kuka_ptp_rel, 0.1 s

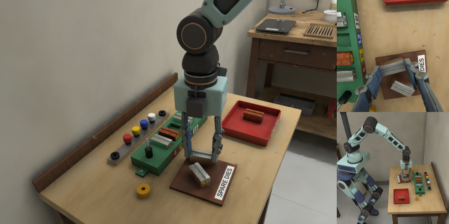R joints 18 44 28 102 -30 42 -95, 528 30 45, 0 -1 -100, -85 -52 1, 51. Torso joints 353. Base. Camera 200 350 465, 67 -48 -56, -62 -78 -7

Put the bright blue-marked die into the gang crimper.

PTP_REL {A1 0.26, A2 -0.15, A3 0.28, A4 -1.31, A5 0.69, A6 1.20, A7 -0.07}
GRIP(41.8)
